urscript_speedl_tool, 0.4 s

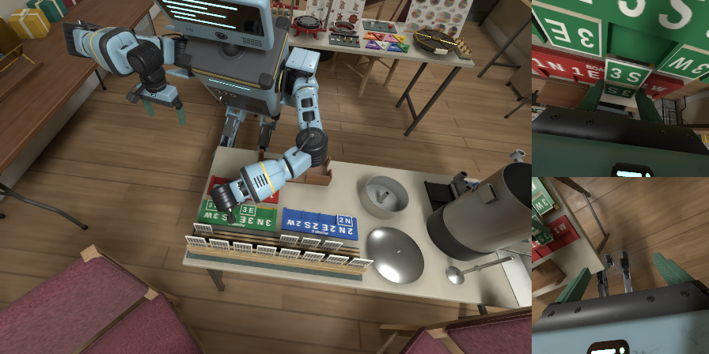R -304 591 637, 0 100 0, -95 0 30, 110. L -69 793 472, 7 80 60, -99 0 11, 56. Base. Camera 833, 5 83 56, 100 -6 0

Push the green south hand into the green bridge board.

speedl(in_tool([0.000, 0.000, 0.000, 0.00, 0.00, 0.00]), a=5) # right
rq_move(0) # right
speedl(in_tool([0.079, 0.001, -0.050, 0.00, -0.13, -0.01]), a=5) # left
rq_move(144) # left
set_base([0.000, 0.000, 0.000])
